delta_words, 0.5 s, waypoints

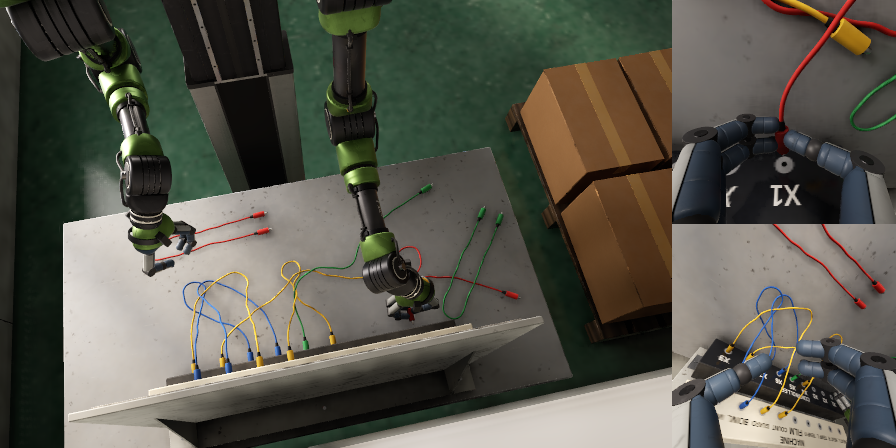R -342 1093 365, 22 96 -15, 56 0 83, 24, tips 0 -21 129, 12 20 131, -12 21 131. L 185 1270 283, 4 98 -18, 100 -3 7, 4, tips 0 9 126, 12 -13 130, -12 -12 131. Base. Camera 2153, 0 93 38, 100 0 0

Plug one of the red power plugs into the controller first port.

R right 0 open 1t500500500i500501500m500500500 L right 1 near 4 tipaway 0 close 4t500486490i500514492m500515491 B500500500
